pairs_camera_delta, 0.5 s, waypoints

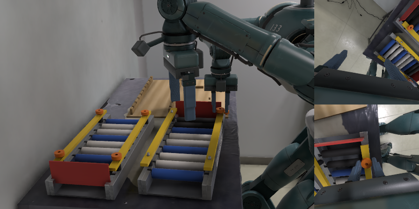R 222 15 1335, 5 94 35, 99 0 -14, 32. L 53 0 801, 7 94 34, -19 -33 93, 110. Base. Camera 590, -6 -94 -35

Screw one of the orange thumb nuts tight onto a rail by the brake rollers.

R: position x=+0 y=+0 z=+0 rotation rx=+2.5 ry=+49.1 rz=+18.4 grip=-10 | base forward=+0 left=+0 turn_left=+0.0
